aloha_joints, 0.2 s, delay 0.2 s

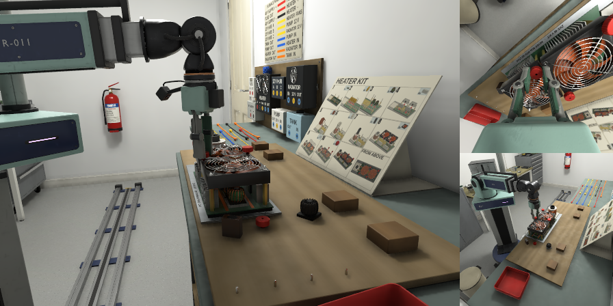R joints -45 92 16 16 0 -92 -148, 396 349 127, 0 0 -100, -23 97 0, 22. Torso joints 699. Base. Camera 829 -141 276, -58 78 -24, 81 59 -3
[-0.788, 1.602, 0.016, 0.016, 0.002, -1.604, -2.588, 0.23, 0.699, 0.000, 0.000, 0.000]

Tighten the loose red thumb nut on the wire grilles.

[-0.787, 1.602, 0.016, 0.016, 0.003, -1.601, -1.474, 0.17, 0.699, 0.000, 0.000, 0.000]
